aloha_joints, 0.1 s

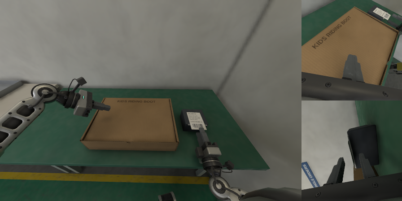R joints -38 43 -24 118 -91 -58 29, 328 -311 75, 97 -25 1, 1 0 -100, 35. L joints 42 43 -38 97 -87 70 -46, 486 116 181, 15 -75 -64, -98 -19 0, 0. Torso joints 405. Base. Head -12 42. Camera 122 -17 525, 73 -15 -67, -21 -98 0
[0.739, 0.742, -0.662, 1.700, -1.526, 1.230, -0.795, 0.00, -0.657, 0.749, -0.421, 2.064, -1.594, -1.013, 0.508, 0.32, 0.405, 0.000, 0.000, 0.000, -0.209, 0.733]

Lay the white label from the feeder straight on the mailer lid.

[0.739, 0.742, -0.662, 1.700, -1.526, 1.230, -0.795, 0.00, -0.611, 0.746, -0.407, 2.045, -1.552, -0.977, 0.490, 0.32, 0.405, 0.000, 0.000, 0.000, -0.209, 0.733]
